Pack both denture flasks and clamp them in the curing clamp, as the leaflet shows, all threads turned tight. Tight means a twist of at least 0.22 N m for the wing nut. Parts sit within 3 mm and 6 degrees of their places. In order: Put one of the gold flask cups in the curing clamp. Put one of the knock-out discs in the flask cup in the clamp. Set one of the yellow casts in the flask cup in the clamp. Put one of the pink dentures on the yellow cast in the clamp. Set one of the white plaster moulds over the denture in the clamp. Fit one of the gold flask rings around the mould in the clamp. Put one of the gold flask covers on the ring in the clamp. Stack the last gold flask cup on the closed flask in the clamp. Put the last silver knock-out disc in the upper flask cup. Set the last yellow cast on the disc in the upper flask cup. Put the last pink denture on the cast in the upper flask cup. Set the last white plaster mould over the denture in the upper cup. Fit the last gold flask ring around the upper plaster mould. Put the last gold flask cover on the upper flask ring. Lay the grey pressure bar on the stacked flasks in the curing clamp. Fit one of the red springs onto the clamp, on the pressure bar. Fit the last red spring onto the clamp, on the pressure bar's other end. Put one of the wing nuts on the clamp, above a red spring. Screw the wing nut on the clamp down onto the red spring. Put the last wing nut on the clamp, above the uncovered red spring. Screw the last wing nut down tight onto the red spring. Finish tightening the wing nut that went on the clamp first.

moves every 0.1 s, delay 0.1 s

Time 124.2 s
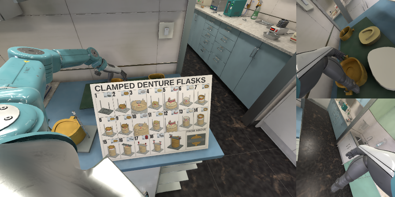C544 R622523193500600500564500577096t515488623i521606624m504606625e589528130 L453621410500600500417500445096t514512623i525390623m507404625e417549334 E540544

Lt500501500m500498500
Li500501501m500492500
Lt501500500i499503501m500490500
Li499504501
Li499504502
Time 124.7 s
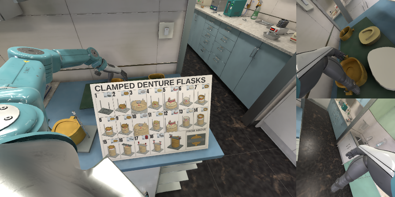C544 R622523193500600500564500577096t515488623i521606624m504606625e589528130 L453621410500600500417500445096t514513623i525391623m507395625e416549334 E540544

Li499504502
Li499505502
hold
L499501500i499505502
L498502500i499505502
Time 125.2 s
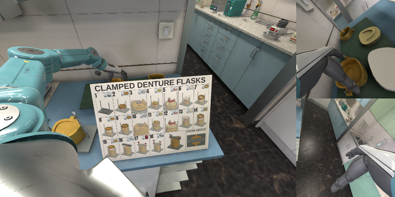C544 R622523193500600500564500577096t515488623i521606624m504606625e589528130 L453621410500600501417501445096t515513623i524393624m507394625e416549334 E540544

L496502502499498501500t501498501
L495503503
L495503504499497501500
L495503503i498505502
